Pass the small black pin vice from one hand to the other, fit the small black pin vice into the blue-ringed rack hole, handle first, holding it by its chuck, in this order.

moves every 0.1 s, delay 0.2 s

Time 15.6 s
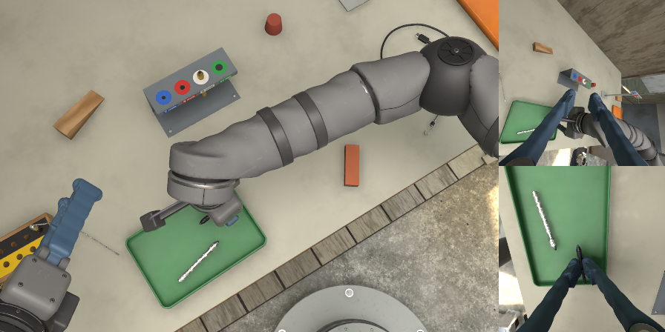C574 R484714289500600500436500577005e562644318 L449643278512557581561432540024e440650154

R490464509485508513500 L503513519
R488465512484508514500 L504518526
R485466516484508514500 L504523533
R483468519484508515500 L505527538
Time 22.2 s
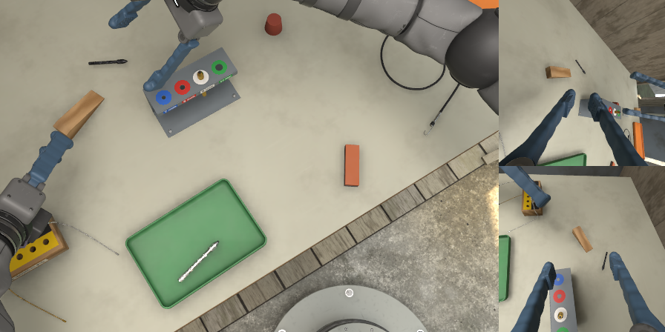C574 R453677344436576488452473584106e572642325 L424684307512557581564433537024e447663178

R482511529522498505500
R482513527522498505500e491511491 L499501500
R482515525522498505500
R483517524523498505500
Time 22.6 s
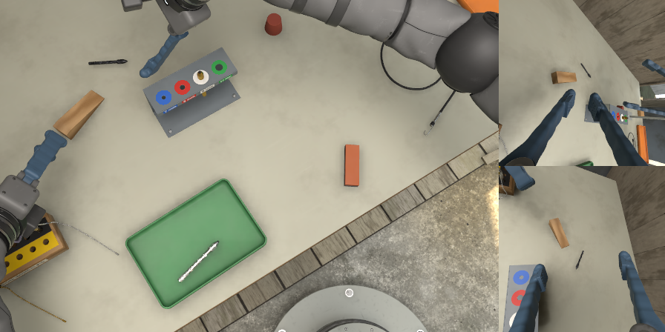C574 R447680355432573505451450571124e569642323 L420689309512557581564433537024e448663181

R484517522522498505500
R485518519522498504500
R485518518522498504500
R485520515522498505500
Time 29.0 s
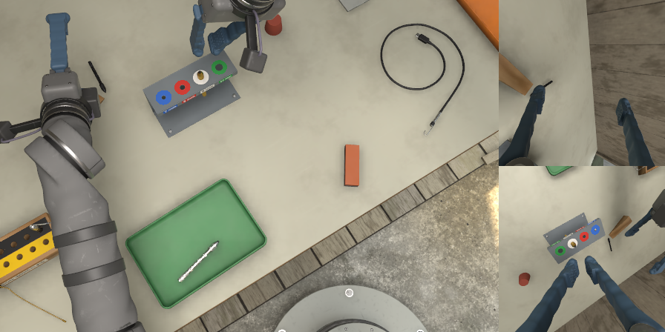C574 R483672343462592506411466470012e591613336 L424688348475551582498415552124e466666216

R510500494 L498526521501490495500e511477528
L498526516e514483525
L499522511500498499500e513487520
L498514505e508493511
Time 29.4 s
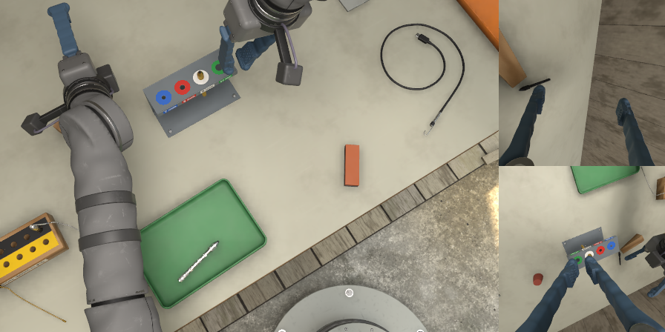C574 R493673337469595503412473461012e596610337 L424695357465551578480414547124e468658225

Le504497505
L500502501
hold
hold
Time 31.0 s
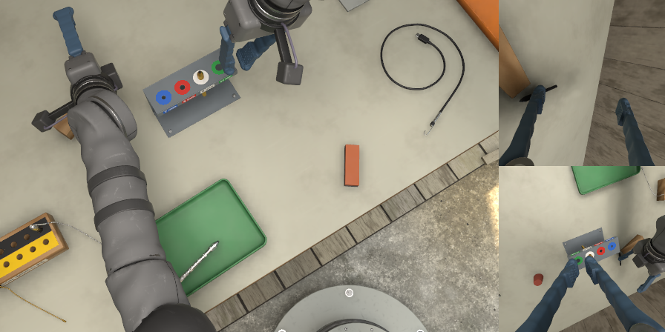C574 R493673337470595502412473461012e595610337 L423705361465553577478415549123e476652235

L515505480492500496500e476496481
L514505482493500496500e482495485
L509504488495500497500
hold
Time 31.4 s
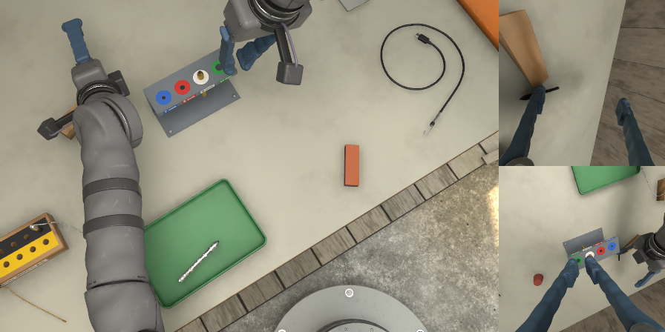C574 R493673337470595502412473460012e595610337 L427706355466561572475421555123e467653227

hold
hold
L501502499
L503502495499500499500
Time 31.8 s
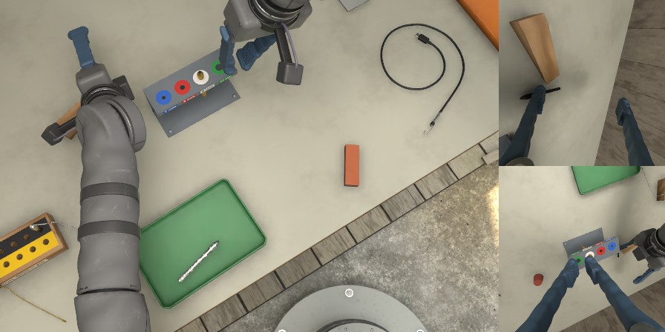C574 R493673337470595502412473461012e595610337 L429706352468565569473424559122e465652225

L506503490497499499500
L510503483496498498500e486497487
L514504476495498497500e481493483
L517505470494497497500e479492479
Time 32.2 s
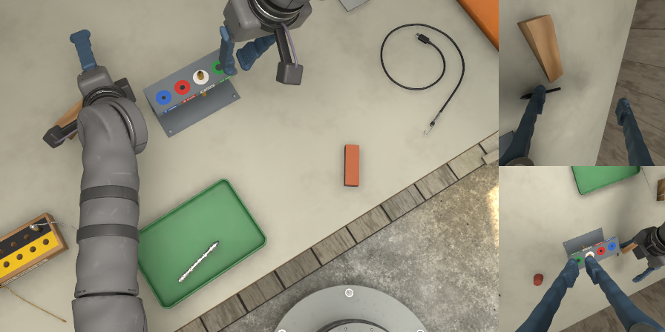C574 R493673337470595502412473460012e595610337 L431707349468567567471426561122e463651223

L519506467492497496500
L520506466492497496500
L520506465492497495500e483487483
R500500500 L521508464493497496500e483486483
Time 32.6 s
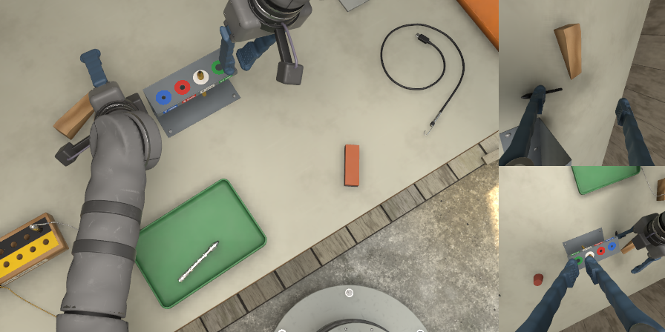C574 R493673337470595502412473461012e595610337 L436708340468572561467431564122e457649218

L521506465494497496500
L522502465
L521499466
L521499467
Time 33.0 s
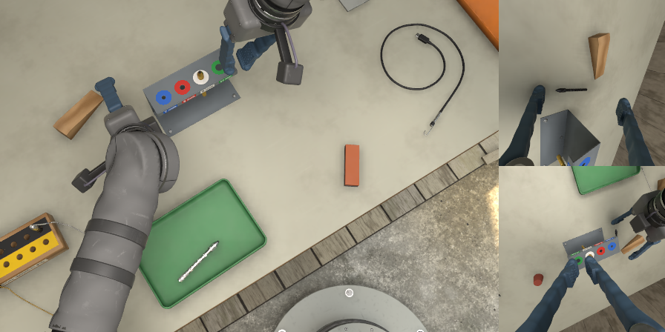C574 R493673337470595502412473461012e595610337 L444710327469578554461438568124e451645211

L520498470
L517499475
L513499481
L508499488
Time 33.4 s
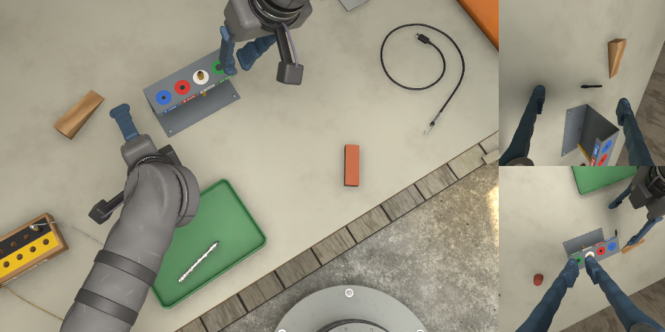C574 R493673337470595502412473461012e596610337 L451710315470579553461439569124e446645202

L504498493499500500500
L500491495e496490498
L497483493500501500460
L492476488501504502460
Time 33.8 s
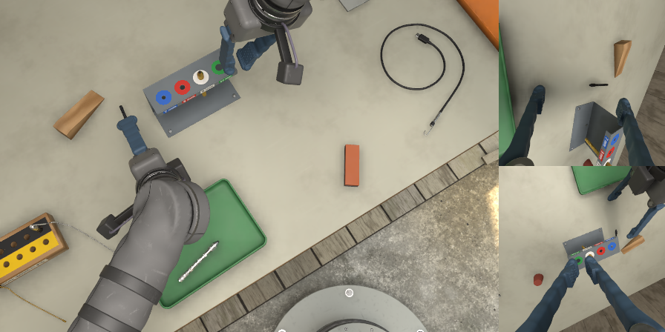C574 R493673337470595502412473461012e596610337 L453710311470579553461439569124e445645199

R499500498 L488475482501508505460
R492501491500499498500 L485477479501513507500
R482502481500499496500 L485479478502517509460
R471505469500498494500 L485481476503519510460
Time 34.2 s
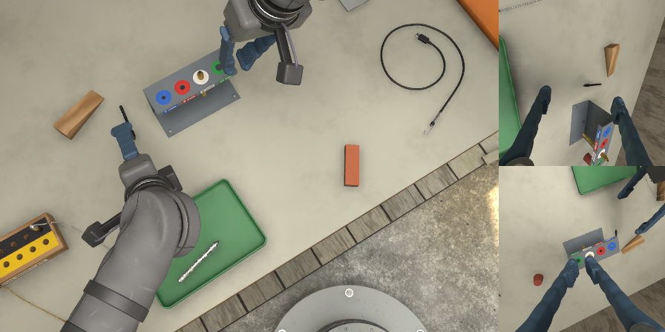C574 R492673336470595502412474460012e595610337 L450701305470577556470436571084e440639191

R464509461501498493500 L486482475503520510460
R462514457501498492500 L487481473503520511460e491485453
R461518457501498492500 L487481472503520510460e493483453
R462524458500498491500 L488479471503520510478
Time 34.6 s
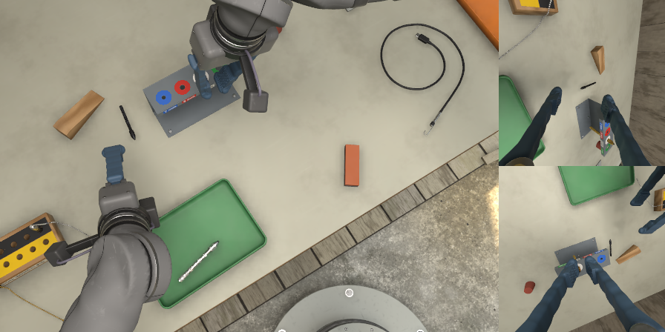C574 R482675326477597502411480458012e583609333 L446695298475572564491432573057e437637179

R464529460500498492500 L489479470503519510500
R467536463501498491500 L490478470503519510500
R471542467501498492500 L492478470503520510500
R475547472501497492500 L494476470503520510500
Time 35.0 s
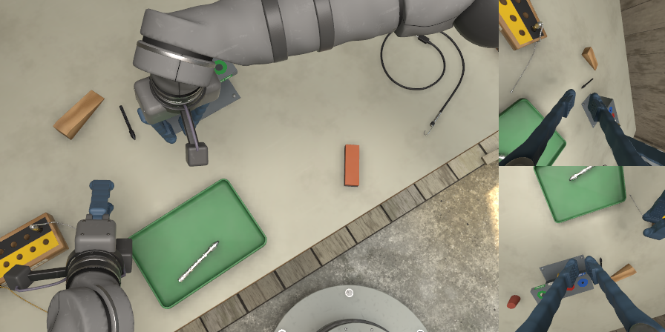C574 R469684312488599501411489456012e562611323 L441688287482567572517430570024e435631162

R480552477500498493500 L497475470503520511500
R486552484501498495500 L500474471503519511500
R490549490 L503473473503519510500
R495541495e492529485 L506472476503519509500e509481468
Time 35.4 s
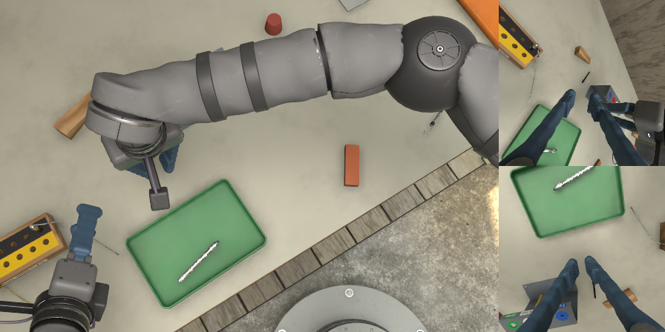C574 R461700302498600501411499454012e545619308 L439679277491563577542432560024e436625146

R497531498 L509473479502518509500
R499518499 L509477483502515508500
L509482487501511506500
R500502500 L506489493501507503500
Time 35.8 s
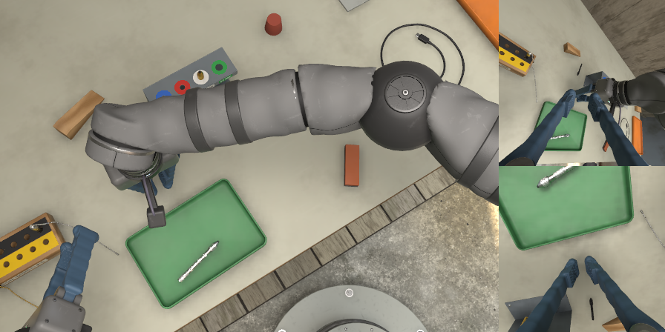C574 R459714300499600502412500453012e540629301 L441670268501560580562436546024e439619134

hold
hold
hold
hold
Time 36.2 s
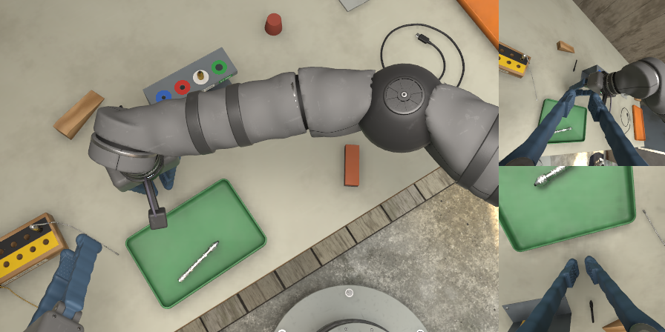C574 R459715300499600502412500453012e540631301 L443666266505559581568438540024e441618130

R495499508504501502500
R490499516508502504500
R485498525513503506500
R482498530517504507500
R481497533519505508500
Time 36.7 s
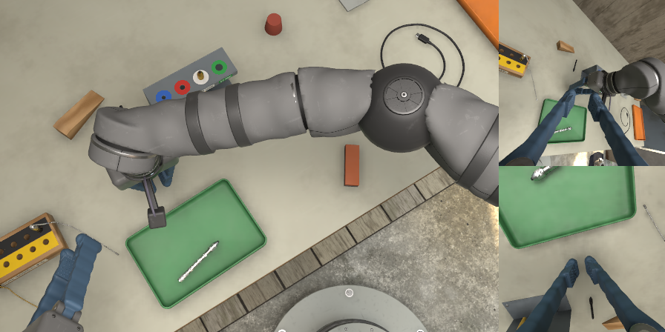C574 R457715303496600508411500454012e540630300 L443666266505559581568438540024e441618130

R481498533520505509500
R482498532520505509500
R483499530521504509500
R485500528521504509500
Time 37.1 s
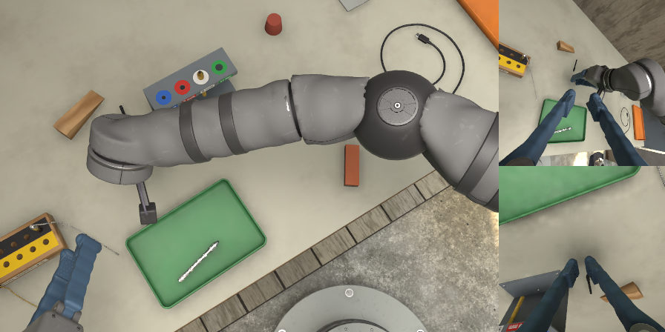C574 R451714313490596527409502459012e538630298 L443666266505559581568438540024e441618130

R486501527520504509500
R488501523518504509500
R490502520515504507500
R492503518510502505500
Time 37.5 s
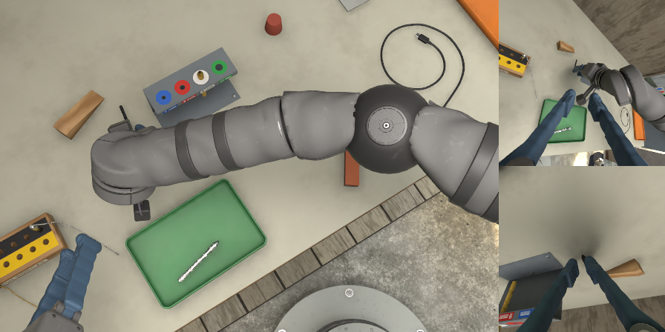C574 R445714325482583552406501465012e536632292 L443666266505559581568438540024e441618130

R493504517
R495503512502500501500
hold
hold
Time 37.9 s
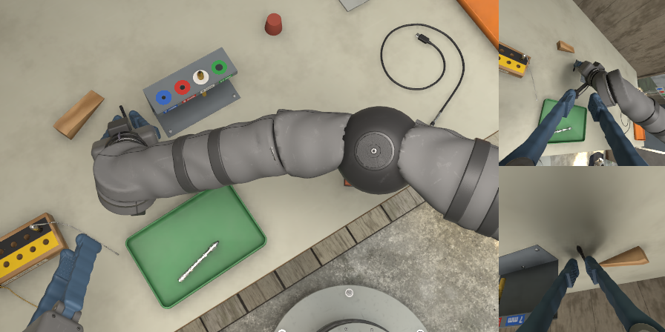C574 R443715331479576562405500468012e534635289 L443666266505559581568438540024e441618130

hold
R499505501
R499510501
R499513501
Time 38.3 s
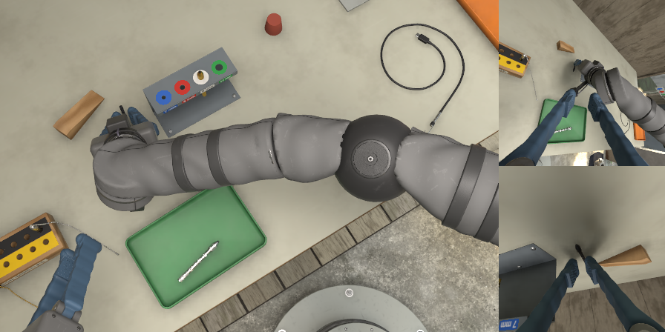C574 R442716332479576562405500468012e534636288 L443666266505559581568438540024e441618130

R499512500
hold
R500504500
R500504500500500500494
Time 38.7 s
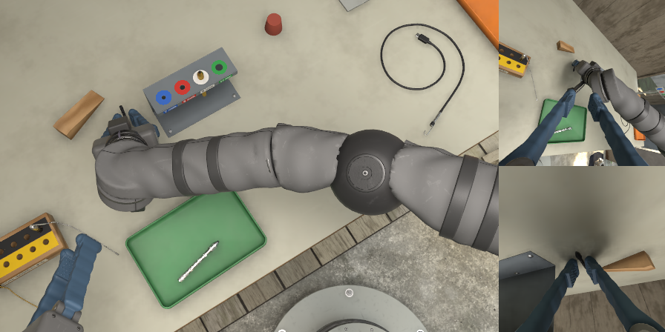C574 R442719332479575562405500468012e533640284 L443666266505559581568438540024e441618130

hold
hold
hold
hold
hold
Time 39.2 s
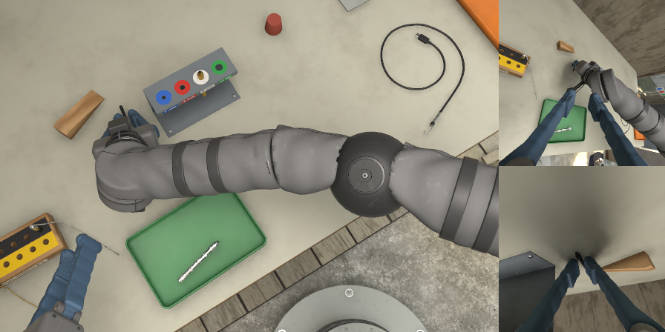C574 R442719332479575562405500468005e533640284 L443666266505559581568438540024e441618130

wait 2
R501503498
R503503495499500500500
R506503489497499499500
R510504482494498498500
R513505475490497496500
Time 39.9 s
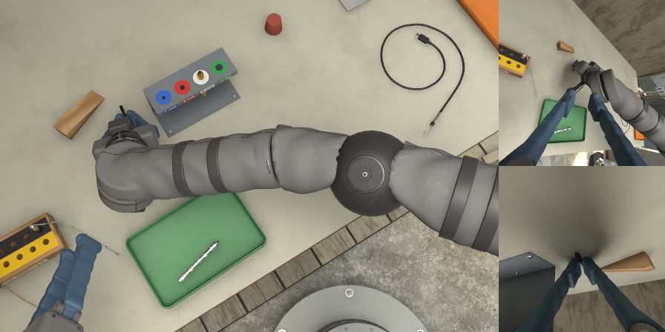C574 R442719332479575562405500468005e534639286 L443666266505559581568438540024e441618130

R516505470485496494500
R519505465482495492500e512491524
R521505464480495492500
R521506463480495491500
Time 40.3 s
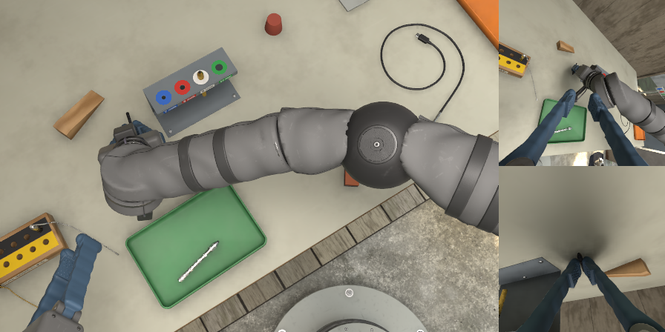C574 R445719325479581555406500465005e536635292 L443666266505559581568438540024e441618130

R522506465480495490500
R521506466480494490500
R522507466479494489500
R520507469479494489500
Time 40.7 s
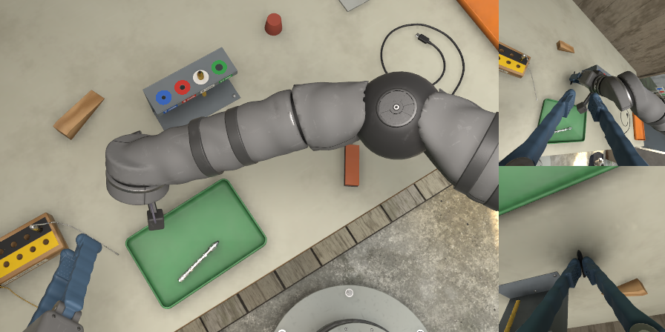C574 R453720313486594531409500458003e541632301 L443666266505559581568438540024e441618130

R518507472480494489500
R515507478484495492500
R510506485
R506505492496499497506
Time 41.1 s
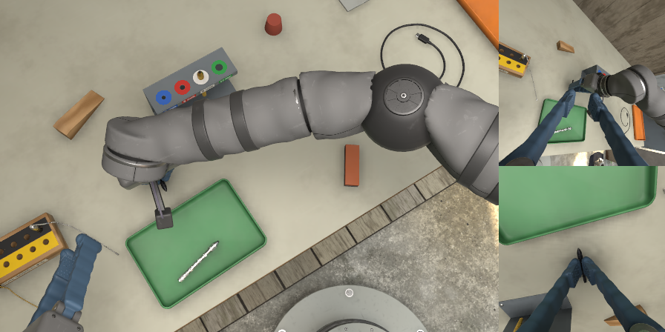C574 R458720305495599510412500453002e541633301 L443666266505559581568438540024e441618130

hold
hold
R501503499
R501502499
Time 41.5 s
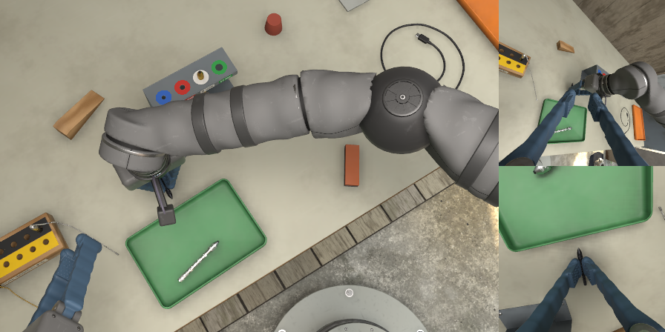C574 R460721301499600502413500451010e541634301 L443666266505559581568438540024e441618130

R501500499
R501499499
hold
hold
R500499501
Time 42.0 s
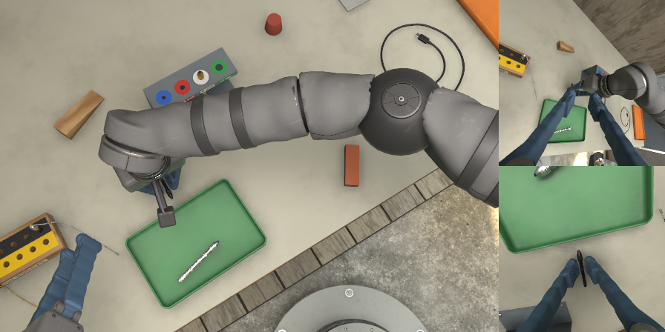C574 R460721301499600502413500451012e541634301 L443666266505559581568438540024e441618130

hold
R500499500
hold
R500500500
R498500504
R497501508
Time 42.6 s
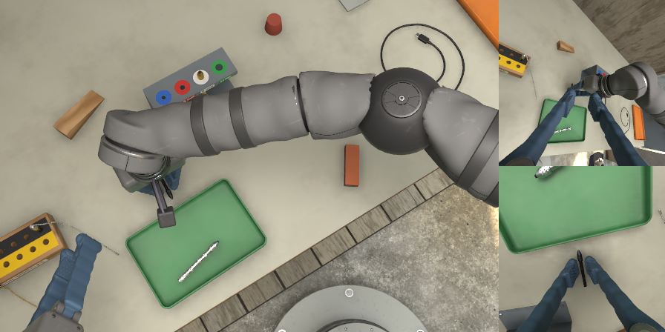C574 R460721301499600502413500451012e541633301 L443666266505559581568438540024e441618130

R497503507
R498505504
R499506501
R499507501
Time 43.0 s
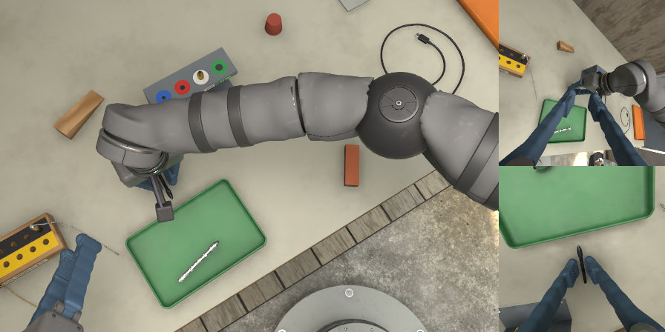C574 R460721303499600502413500451012e540634300 L443666266505559581568438540024e441618130

hold
R499507501500500501495
hold
hold
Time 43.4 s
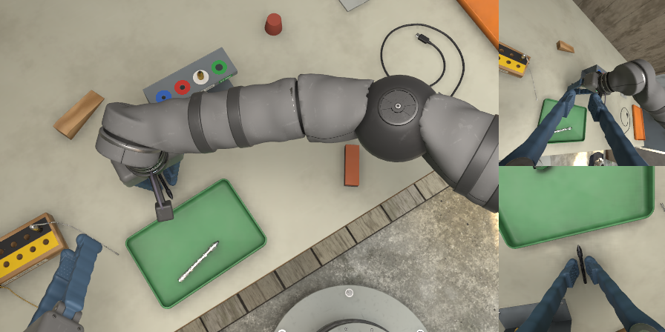C574 R460721303500600501413500451012e540634299 L443666266505559581568438540024e441618130

R499507501501500500500
hold
hold
hold
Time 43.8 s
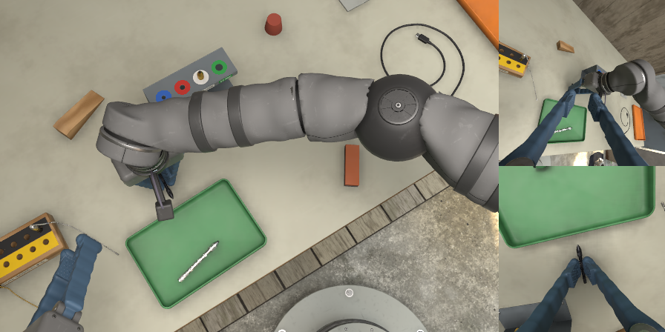C574 R460721303499600501413500451005e540634299 L443666266505559581568438540024e441618130

hold
R500506500
R500501500
R500496500
R500490500
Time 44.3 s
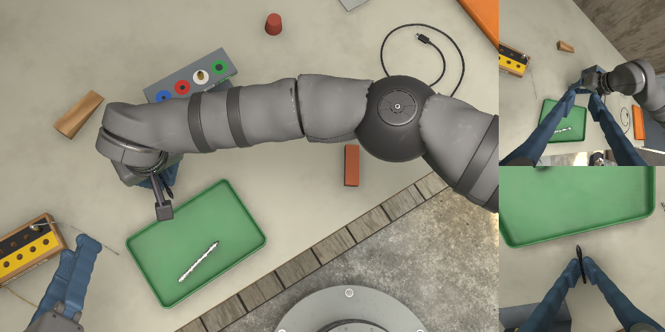C574 R459721303499600502413500451005e540634299 L443666266505559581568438540024e441618130

R500485500
R500488500
hold
R500498500
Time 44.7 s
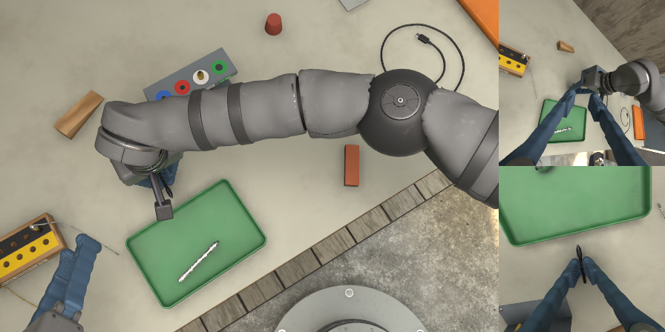C574 R460719303499600502413500450005e541632300 L443666266505559581568438540024e441618130

hold
hold
R500491500498502500500
R500482500496505500500
R501477500493510501500
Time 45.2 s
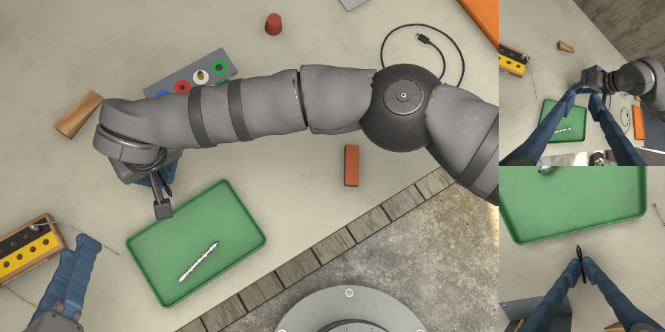C574 R460717303499600502413500451005e541631301 L443666266505559581568438540024e441618130

R502479499490514501500
R502482499488517501500
R503483499487518500500
R504484499487519500500
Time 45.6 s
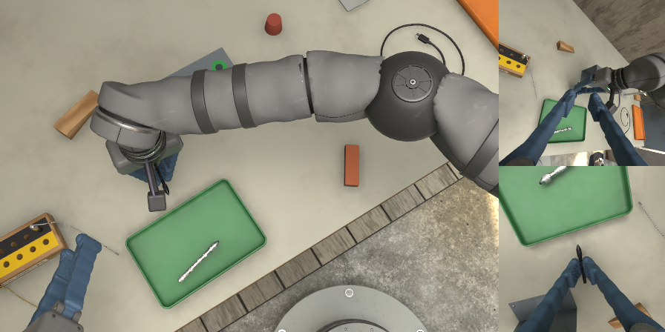C574 R460710303498600493408495462005e543628305 L443666266505559581568438540024e441618130

R504484500487519501500
R504484500487519501500
R505484500487519501500
R505485501487519501500
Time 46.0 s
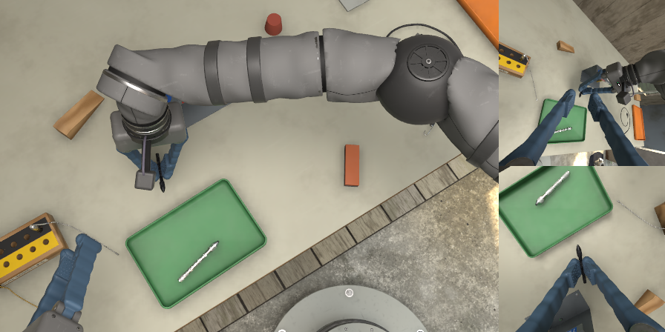C574 R461705303494598481402491482005e547628309 L443666266505559581568438540024e441618130

R506485501487518501500
R506486501487518501500
R507486501487518501500 L501500500
R507486502486519501500 L504500504
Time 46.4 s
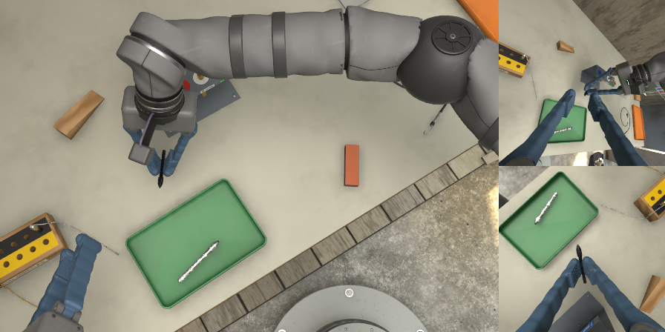C574 R463700303487594468401489507005e554629315 L443666266505559581568438540024e441618130

R508486502486519501500e528515518 L509500509
R508487502486519501500 L515500517
R509487502487518501500 L520501522
R509487503487518501500 L525501528
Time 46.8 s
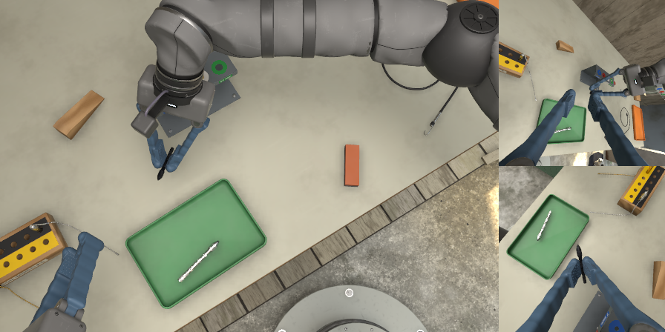C574 R465694304477588458405490531005e563632322 L444666267505559581567438540024e440618132

R510487503487519501500 L529501533
R511488504487519501500 L533501538e489501545
R511488504487519501500 L535502541e490502550
R512489504487518501500 L534503540
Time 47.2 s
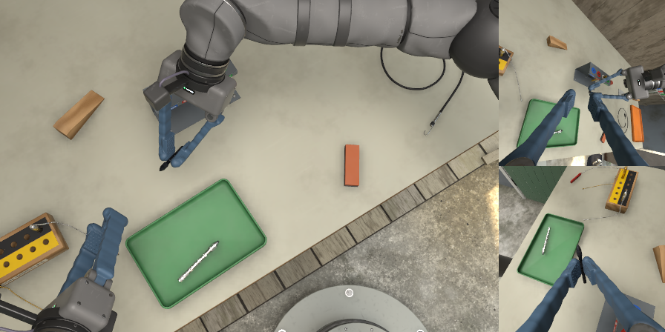C574 R468690304466580451415496552005e573638327 L452667276506559581568438540024e437618141

R512490504487518501500 L531504538
R513489505487518501500 L526504534
R513489505486519501500 L523504531
R513491505487518501500 L518505527e500504535
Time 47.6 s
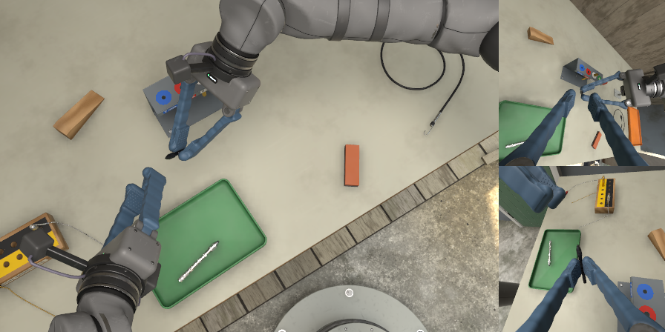C574 R473686306452571449431505572005e589644331 L465668291505559581568438541024e434620163

R512492504489516501500 L515506524
R510494504491512501500 L511506519
R508495503493509501500 L507506515
L503505509
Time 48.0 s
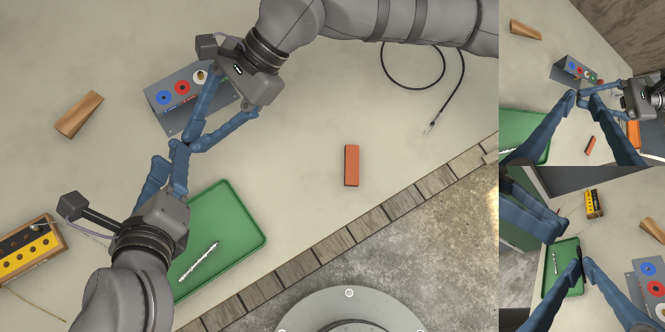C574 R477682308440563451448516584005e600649332 L472669301505559581568438540024e434622174

R502499500498503501500 L501503504
hold
hold
hold
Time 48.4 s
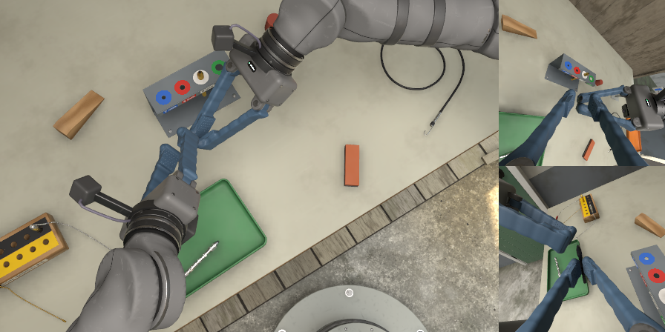C574 R479681308437560451453520586004e603650332 L473671304505559581567438541024e435623176

L500505507500501502500
L501510513500502503500
L502513517500503503500
L501512515
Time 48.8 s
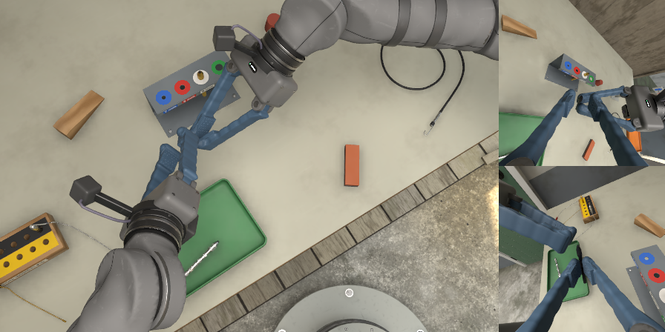C574 R479681308436560452453520586004e603651332 L473671304505559581568439540024e435623177

L501508509500501501500
hold
hold
hold
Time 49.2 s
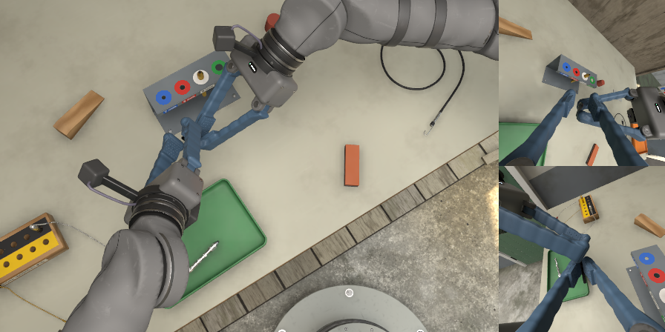C574 R479682308436560452453520586004e603651332 L474676310506559580571441539024e436626182

L500499500500500500476
hold
hold
L500500500
hold
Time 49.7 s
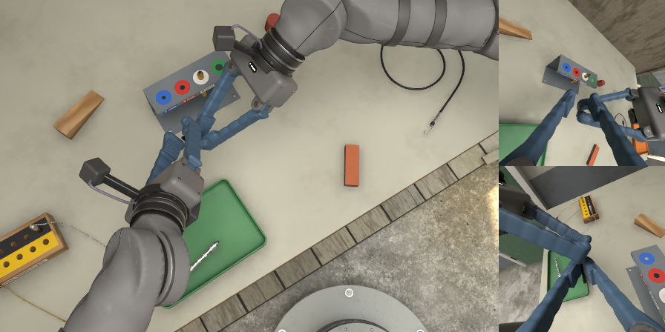C574 R479681308436560452453520586004e603651332 L474675310506559580571441539020e436626182

hold
hold
hold
R500500500500500500524
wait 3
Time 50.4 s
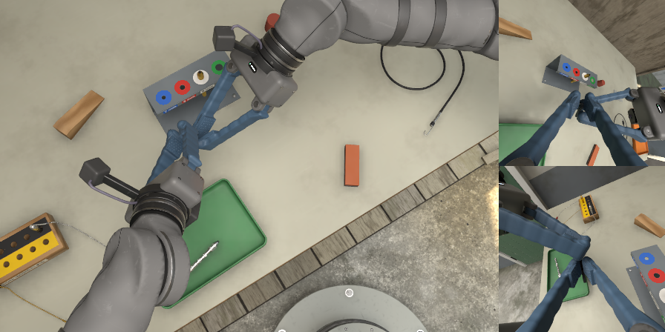C574 R479681308436560452453520586005e603651332 L474675310506559580571441539007e436626182

hold
hold
R504496503
R511489509
R518484514501502501500 L499499503500501502500
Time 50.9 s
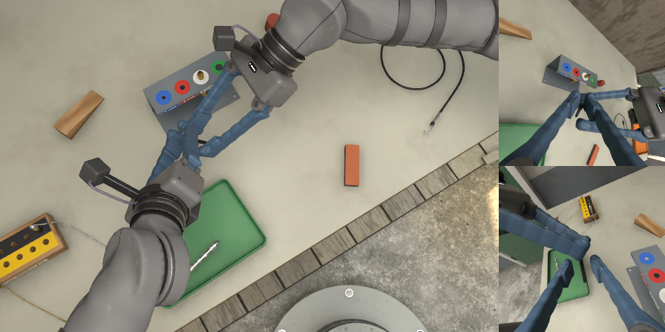C574 R479681308436560452453520586030e603651332 L474676310506559580571441539007e436626182

R521483515503505502500 L497496508500502505500
R520488511505510504500 L494493514500505509500
R516494506507513506500 L491491519499507513500e503479519
R512500501508515507500 L489490523499510516500e505475523
